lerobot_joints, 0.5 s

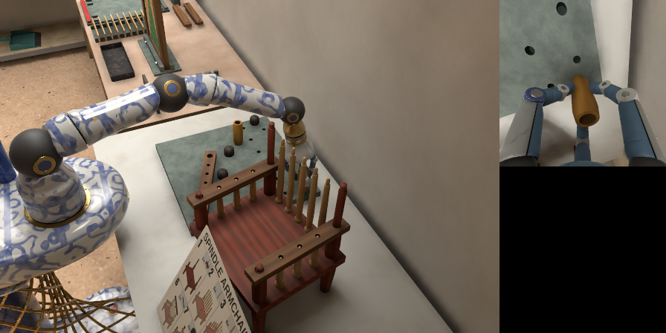R joints -15 79 -47 45 48 59 27, 739 -32 73, 17 -10 -98, 70 -69 19, 26, tips 0 -21 146, 18 10 146, -19 11 146. Torso joints 589. Base. Camera 222 -918 1064, 26 68 -68, 93 -37 -1
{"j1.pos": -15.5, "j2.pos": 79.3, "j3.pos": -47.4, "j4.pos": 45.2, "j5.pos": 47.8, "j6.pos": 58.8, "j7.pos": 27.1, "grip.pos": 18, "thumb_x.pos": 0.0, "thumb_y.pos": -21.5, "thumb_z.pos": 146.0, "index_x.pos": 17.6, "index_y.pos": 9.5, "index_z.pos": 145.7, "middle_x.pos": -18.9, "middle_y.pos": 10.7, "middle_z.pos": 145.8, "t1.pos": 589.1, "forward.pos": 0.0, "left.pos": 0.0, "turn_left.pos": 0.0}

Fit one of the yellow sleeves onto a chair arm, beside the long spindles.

{"j1.pos": -17.3, "j2.pos": 72.7, "j3.pos": -48.2, "j4.pos": 50.5, "j5.pos": 46.0, "j6.pos": 61.1, "j7.pos": 26.4, "grip.pos": 8, "thumb_x.pos": 0.0, "thumb_y.pos": -11.1, "thumb_z.pos": 141.6, "index_x.pos": 3.4, "index_y.pos": 2.3, "index_z.pos": 138.6, "middle_x.pos": -4.3, "middle_y.pos": 2.2, "middle_z.pos": 138.5, "t1.pos": 589.2, "forward.pos": -0.1, "left.pos": -0.1, "turn_left.pos": 0.0}
